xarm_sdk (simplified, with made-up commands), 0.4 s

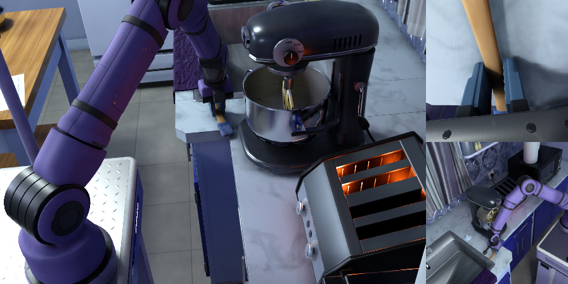R 582 486 21, -1 0 -100, 98 19 -1, 17. Camera 559 -749 920, 0 77 -64, 100 -6 -7
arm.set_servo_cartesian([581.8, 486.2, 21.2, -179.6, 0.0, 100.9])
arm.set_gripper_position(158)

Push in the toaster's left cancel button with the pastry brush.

arm.set_servo_cartesian([561.0, 447.2, 60.1, -179.5, -0.1, 90.9])
arm.set_gripper_position(0)
